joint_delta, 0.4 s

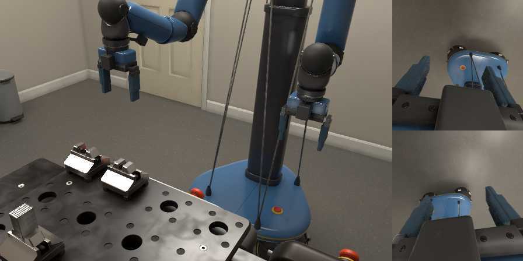R joints 1 29 84 0 -114 -1, 596 -227 908, 0 0 -100, 0 -100 0, 94. L joints 6 -1 111 0 -110 -6, 420 249 823, 0 0 -100, 0 -100 0, 94. Torso joints 673. Camera 1258 411 1277, -76 -44 -48, -52 85 3

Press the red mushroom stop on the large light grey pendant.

R500503503500494500500 L501501507500493499500 T457
